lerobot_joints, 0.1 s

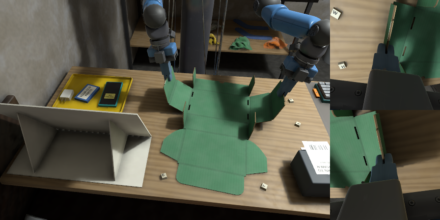R joints -7 -2 110 11 -97 21, 454 -129 107, 17 21 -96, -18 -95 -24, 2. L joints 14 14 90 16 -103 -20, 528 268 108, 9 -26 -96, -18 -95 24, 2. Torso joints 758. Base. Camera 1215 -101 683, -71 -4 -70, -5 100 0
{"right_j1.pos": -6.7, "right_j2.pos": -2.1, "right_j3.pos": 110.3, "right_j4.pos": 10.9, "right_j5.pos": -96.5, "right_j6.pos": 20.5, "right_grip.pos": 2, "left_j1.pos": 14.4, "left_j2.pos": 14.1, "left_j3.pos": 90.3, "left_j4.pos": 16.3, "left_j5.pos": -102.5, "left_j6.pos": -20.2, "left_grip.pos": 2, "t1.pos": 757.8, "forward.pos": 0.0, "left.pos": 0.0, "turn_left.pos": 0.0}

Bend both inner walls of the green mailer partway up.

{"right_j1.pos": -4.9, "right_j2.pos": -2.9, "right_j3.pos": 110.5, "right_j4.pos": 13.2, "right_j5.pos": -95.2, "right_j6.pos": 19.0, "right_grip.pos": 42, "left_j1.pos": 16.0, "left_j2.pos": 14.8, "left_j3.pos": 88.7, "left_j4.pos": 18.5, "left_j5.pos": -102.6, "left_j6.pos": -21.2, "left_grip.pos": 42, "t1.pos": 757.8, "forward.pos": 0.0, "left.pos": 0.0, "turn_left.pos": 0.0}
